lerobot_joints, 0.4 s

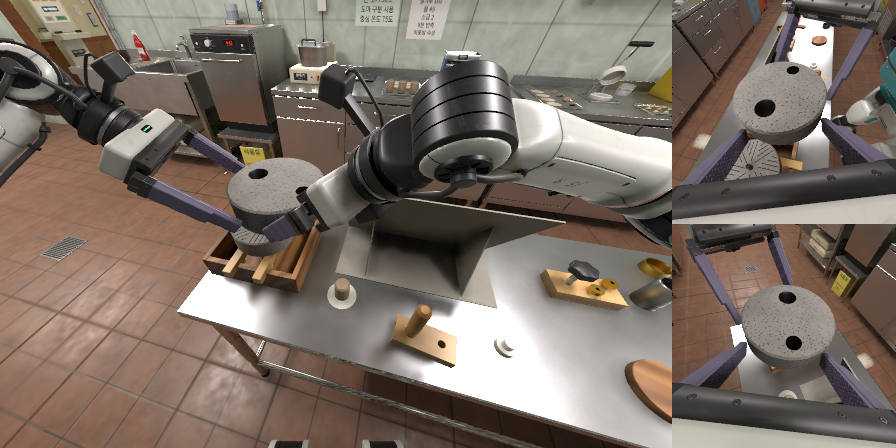R joints 89 29 -71 125 -113 75 49, 432 52 300, 46 53 -71, 75 -66 -1, 128. L joints 67 56 -43 99 -66 86 -42, 471 170 300, 6 -71 -70, -100 -8 0, 128. Torso joints 336. Base. Head 0 45. Camera 153 1 547, 71 0 -71, 0 -100 0
{"right_j1.pos": 88.7, "right_j2.pos": 28.9, "right_j3.pos": -70.9, "right_j4.pos": 125.2, "right_j5.pos": -113.2, "right_j6.pos": 74.9, "right_j7.pos": 48.5, "right_grip.pos": 100, "left_j1.pos": 67.1, "left_j2.pos": 56.0, "left_j3.pos": -43.4, "left_j4.pos": 99.0, "left_j5.pos": -66.4, "left_j6.pos": 85.8, "left_j7.pos": -42.4, "left_grip.pos": 100, "t1.pos": 335.8, "forward.pos": 0.0, "left.pos": 0.0, "turn_left.pos": 0.0, "pan.pos": 0.1, "tilt.pos": 44.8}

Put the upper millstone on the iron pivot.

{"right_j1.pos": 83.6, "right_j2.pos": 19.1, "right_j3.pos": -77.6, "right_j4.pos": 113.2, "right_j5.pos": -124.7, "right_j6.pos": 66.0, "right_j7.pos": 46.1, "right_grip.pos": 98, "left_j1.pos": 62.9, "left_j2.pos": 54.0, "left_j3.pos": -43.9, "left_j4.pos": 85.3, "left_j5.pos": -65.8, "left_j6.pos": 88.6, "left_j7.pos": -60.0, "left_grip.pos": 98, "t1.pos": 336.8, "forward.pos": 0.0, "left.pos": -0.1, "turn_left.pos": 0.0, "pan.pos": 0.1, "tilt.pos": 44.8}
